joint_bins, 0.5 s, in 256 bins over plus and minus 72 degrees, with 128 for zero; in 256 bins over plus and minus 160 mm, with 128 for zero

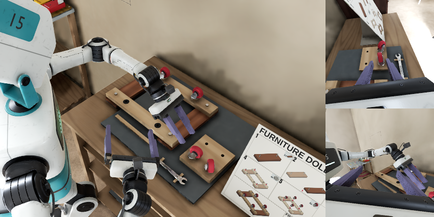R joints 11 57 -8 133 -55 47 -33, 353 -68 255, 15 99 -7, 94 -16 -29, 128. L joints 80 28 -77 96 -106 56 11, 565 -40 129, 37 -57 -73, -84 -55 0, 48. Torso joints 295. Base. Camera 250 -740 1076, 21 66 -73, 96 -29 1

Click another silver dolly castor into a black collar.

128 128 128 128 128 128 128 255 123 121 123 121 119 122 132 95 129 128 128 128
